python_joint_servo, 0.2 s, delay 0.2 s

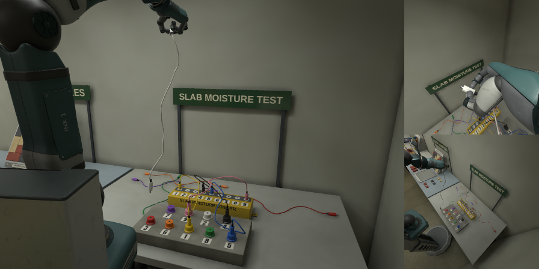R joints 20 -14 82 53 64, 513 -125 704, 70 33 -64, 41 -91 -2, 2, tips 18 34 107, 19 57 109, 6 45 63. Torso joints 692. Base. Camera -420 -315 597, 96 9 -25, 9 -100 0
arm.servo_j([0.347, -0.244, 1.437, 0.929, 1.125])
arm.gripper.move(0.002)
arm.move_thumb(0.018, 0.034, 0.107)
arm.move_index(0.019, 0.057, 0.109)
arm.move_middle(0.006, 0.045, 0.063)
torso.move(0.692)
base.move(0.000, 0.000, 0.000)

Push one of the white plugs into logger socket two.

arm.servo_j([0.341, -0.243, 1.437, 0.929, 1.129])
arm.gripper.move(0.000)
arm.move_thumb(0.020, 0.046, 0.100)
arm.move_index(0.022, 0.045, 0.101)
arm.move_middle(0.007, 0.046, 0.062)
